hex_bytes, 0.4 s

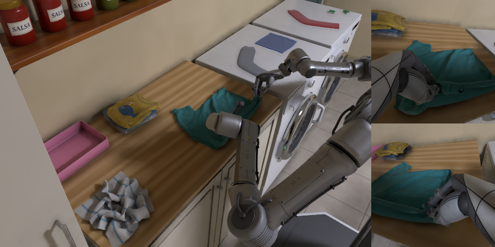R 328 861 1142, -33 71 -62, -79 16 60, 0, tips 19 51 132, 26 62 137, 8 56 135, -11 51 132. L 158 844 934, 51 73 45, 77 -15 -62, 0, tips 19 -50 131, 18 -65 136, 5 -60 134, -11 -56 132. Base. Camera 915, 0 67 75, 100 0 0

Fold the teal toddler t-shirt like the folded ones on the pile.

7D48858249427D496BFFF8008008007FB7F37F88008008008008008007B17008546967CE6C8FFF800800800800800800800800800800800800800800800
